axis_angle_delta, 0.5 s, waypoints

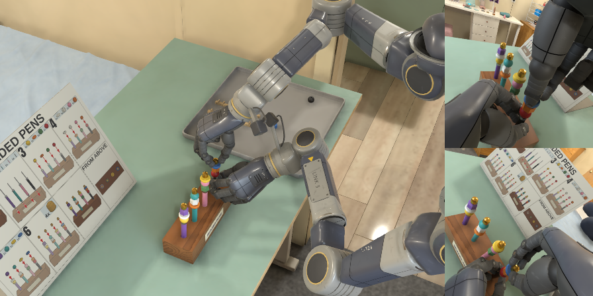R 521 -127 156, -1 0 -100, 99 16 -1, 7, tips 15 35 124, 24 56 125, 7 59 126, -10 41 61, -21 40 55. L 522 -127 86, 74 -35 -58, -43 -90 0, 5, tips 15 -37 124, 21 -55 125, 4 -58 125, -12 -52 122, -27 -52 109. Base. Camera 393 808 1111, 9 -71 -70, -99 -12 0

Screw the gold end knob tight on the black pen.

right position: 0.1 0.1 0.0; rotation: -0.01 0.00 -1.00 62.2; gripper: 0.0; thumb: 0.0 0.1 0.0; index: 0.0 -0.1 0.0; middle: 0.0 -0.1 -0.1; ring: 0.0 0.0 0.0; little: 0.1 0.0 0.0
left position: 0.0 0.0 0.0; rotation: -0.92 -0.26 -0.28 0.1; gripper: 0.0; thumb: 0.1 -1.7 -0.6; index: -0.1 0.9 -0.4; middle: 0.1 0.7 -0.3; ring: 0.0 0.0 0.0; little: 0.0 0.0 0.0
base: 0.0 0.0 0.0
